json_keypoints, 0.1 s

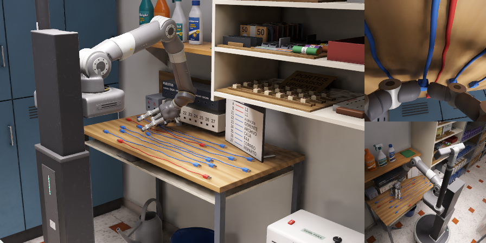R 596 270 825, -13 70 -70, -99 -1 17, 8, tips 0 -18 158, 30 113 166, 0 13 160, -30 111 167. Camera -925 -1676 1544, 63 73 -27, 75 -66 0
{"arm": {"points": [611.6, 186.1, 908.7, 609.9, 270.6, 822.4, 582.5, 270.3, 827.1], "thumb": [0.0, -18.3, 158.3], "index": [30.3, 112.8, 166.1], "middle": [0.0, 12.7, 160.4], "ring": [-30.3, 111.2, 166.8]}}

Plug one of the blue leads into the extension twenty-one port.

{"arm": {"points": [605.2, 182.2, 949.1, 607.6, 267.4, 864.1, 587.9, 268.8, 867.3], "thumb": [0.0, -11.4, 154.8], "index": [30.3, 106.8, 170.1], "middle": [0.0, 1.2, 154.4], "ring": [-30.3, 107.1, 169.4]}}
